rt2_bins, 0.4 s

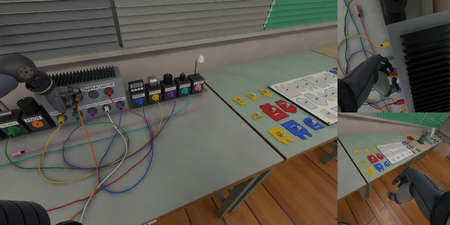R 430 -381 1090, 8 24 -97, 94 -34 0, 13, tips 15 27 125, 15 67 126, 7 43 74, -10 40 66, -22 39 60. L 460 523 926, 81 -26 -53, 44 -34 83, 8, tips 16 -30 106, 18 -64 108, 7 -43 71, -10 -40 62, -22 -40 55. Base. Head 20 43. Camera 128 28 1297, 69 25 -68, 34 -94 0

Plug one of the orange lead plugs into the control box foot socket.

0 128 128 128 128 128 128 220 128 128 128 128 128 128 128 128 128 128 128 128 128 128 128 117 130 136 129 128 126 218 128 132 128 128 124 128 127 128 129 128 129 130 128 128 129 128 128 128 128 128
